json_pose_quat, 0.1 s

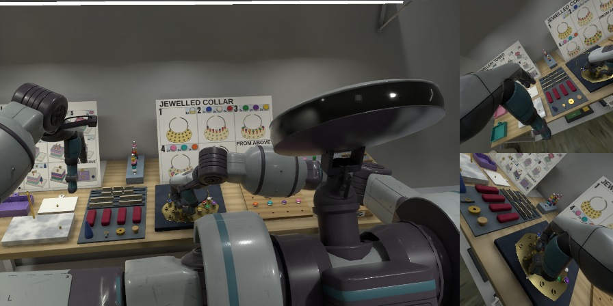R 706 224 26, 6 4 -100, 89 45 7, 0, tips 24 42 134, 27 69 136, 9 55 79. L 603 495 251, 0 0 -100, -100 0 0, 119, tips 21 14 152, 30 -130 154, 6 -130 154. Base. Camera -352 283 795, 87 -17 -47, -18 -98 2
{"right": {"position": [0.706, 0.224, 0.026], "rotation": [0.017, 0.523, 0.852, 0.031], "gripper": 0.000, "thumb": [0.024, 0.042, 0.134], "index": [0.027, 0.069, 0.136], "middle": [0.009, 0.055, 0.079]}, "left": {"position": [0.603, 0.495, 0.251], "rotation": [0.000, 0.707, -0.707, 0.000], "gripper": 0.119, "thumb": [0.021, 0.014, 0.152], "index": [0.030, -0.130, 0.154], "middle": [0.006, -0.130, 0.154]}, "base": [0.000, 0.000, 0.000]}

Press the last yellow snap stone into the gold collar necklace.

{"right": {"position": [0.706, 0.224, 0.035], "thumb": [0.024, 0.041, 0.134], "index": [0.027, 0.070, 0.136], "middle": [0.009, 0.056, 0.079]}, "left": {"position": [0.603, 0.495, 0.252]}}
